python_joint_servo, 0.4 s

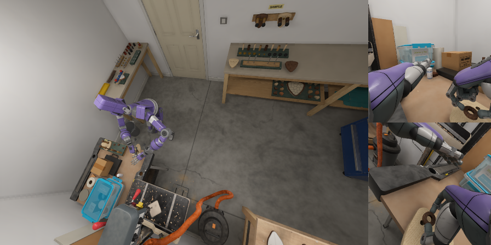R joints 58 11 -52 111 11 -89 36, 465 52 51, 0 -1 -100, 93 38 0, 14, tips 17 26 107, 18 66 108, 6 45 64, -10 42 57. L joints 86 66 -87 107 128 -3 -24, 515 130 99, 11 -65 -75, -89 28 -37, 30, tips 56 -104 74, 27 -144 97, 4 -153 102, -18 -144 97. Torso joints 418. Base. Camera 472 1034 1553, -31 -30 -90, -29 93 -21
right.servo_j([1.008, 0.196, -0.907, 1.932, 0.196, -1.554, 0.624])
right.gripper.move(0.014)
right.move_thumb(0.017, 0.026, 0.107)
right.move_index(0.018, 0.066, 0.108)
right.move_middle(0.006, 0.045, 0.064)
right.move_ring(-0.010, 0.042, 0.057)
left.servo_j([1.497, 1.145, -1.527, 1.868, 2.226, -0.057, -0.411])
left.gripper.move(0.030)
left.move_thumb(0.056, -0.104, 0.074)
left.move_index(0.027, -0.144, 0.097)
left.move_middle(0.004, -0.153, 0.102)
left.move_ring(-0.018, -0.144, 0.097)
torso.move(0.418)
base.move(0.000, 0.000, 0.000)

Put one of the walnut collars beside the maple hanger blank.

right.servo_j([0.974, 0.203, -0.917, 1.871, 0.171, -1.464, 0.619])
right.gripper.move(0.000)
right.move_thumb(0.017, 0.029, 0.105)
right.move_index(0.018, 0.061, 0.107)
right.move_ring(-0.010, 0.042, 0.058)
left.move_index(0.026, -0.143, 0.097)
left.move_ring(-0.018, -0.145, 0.097)
